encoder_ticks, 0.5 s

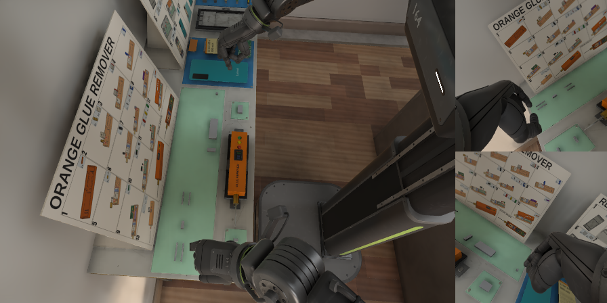R joints -17 47 -15 126 22 -55 44, 382 -228 125, 0 20 -98, 100 0 0, 0, tips 18 37 68, 15 40 105, 5 37 62, -9 34 56, -19 32 51. L joints -13 51 -22 127 19 -55 51, 383 218 128, 0 -20 -98, -100 0 0, 6, tips 15 -26 90, 15 -53 91, 5 -37 62, -9 -33 55, -18 -33 50. Torso joints 921. Base. Camera 369 298 687, 1 -45 -89, -100 -6 2
1855,2580,1880,3487,2295,1422,2543,0,18,37,68,15,40,105,5,37,62,-9,34,56,-19,32,51,1903,2632,1803,3494,2270,1427,2629,6,15,-26,90,15,-53,91,5,-37,62,-9,-33,55,-18,-33,50,921,0,0,2048

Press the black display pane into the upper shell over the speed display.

1849,2593,1892,3485,2314,1434,2541,0,18,37,70,14,43,106,5,37,63,-8,34,56,-19,32,50,1903,2632,1803,3494,2269,1427,2629,7,15,-26,90,15,-53,91,5,-37,62,-9,-33,55,-17,-33,50,921,0,0,2048
